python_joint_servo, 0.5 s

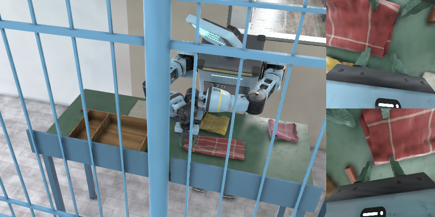R joints 115 25 -78 80 86 -98 -126, 579 -127 34, -5 4 -100, 0 100 4, 50. L joints 120 -10 -87 75 81 -95 84, 475 -130 33, 11 4 -99, -1 -100 -5, 56. Torso joints 341. Base. Camera 1865 113 1170, -79 -22 -58, -27 96 0
right.servo_j([2.002, 0.431, -1.356, 1.400, 1.499, -1.716, -2.191])
right.gripper.move(0.050)
left.servo_j([2.092, -0.177, -1.515, 1.313, 1.414, -1.657, 1.472])
left.gripper.move(0.056)
torso.move(0.341)
base.move(0.000, 0.000, 0.000)

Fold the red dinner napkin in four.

right.servo_j([1.975, 0.435, -1.364, 1.409, 1.479, -1.693, -2.188])
left.servo_j([2.072, -0.175, -1.537, 1.326, 1.383, -1.637, 1.486])
